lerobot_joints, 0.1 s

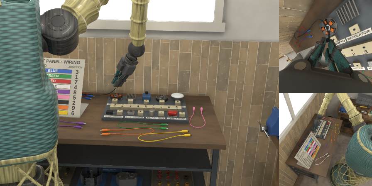R joints 135 38 -17 110 54 -22 -29, 638 -488 136, 33 37 -86, -81 -36 -47, 11. Torso joints 845. Base. Camera -1227 -275 775, 92 -16 -35, -17 -99 2
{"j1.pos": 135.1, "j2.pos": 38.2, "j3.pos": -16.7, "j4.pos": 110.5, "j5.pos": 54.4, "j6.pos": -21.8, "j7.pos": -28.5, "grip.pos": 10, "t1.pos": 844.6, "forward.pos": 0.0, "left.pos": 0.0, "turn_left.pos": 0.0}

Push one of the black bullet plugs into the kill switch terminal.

{"j1.pos": 143.2, "j2.pos": 45.5, "j3.pos": -19.7, "j4.pos": 117.9, "j5.pos": 50.2, "j6.pos": -6.4, "j7.pos": -41.4, "grip.pos": 0, "t1.pos": 844.5, "forward.pos": -0.1, "left.pos": 0.0, "turn_left.pos": 0.0}
